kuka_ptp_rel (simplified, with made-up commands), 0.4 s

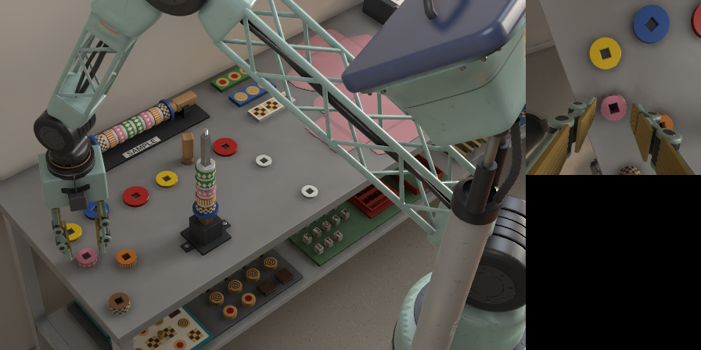R joints -27 51 103 0 26 52, 724 352 53, 0 0 -100, -43 -90 0, 54. Torso joints 151. Base. Camera -367 886 1463, 51 -48 -71, -65 -76 4

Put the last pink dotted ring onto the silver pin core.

PTP_REL {A1 0.00, A2 1.53, A3 -0.20, A4 0.02, A5 -1.31, A6 -0.02}
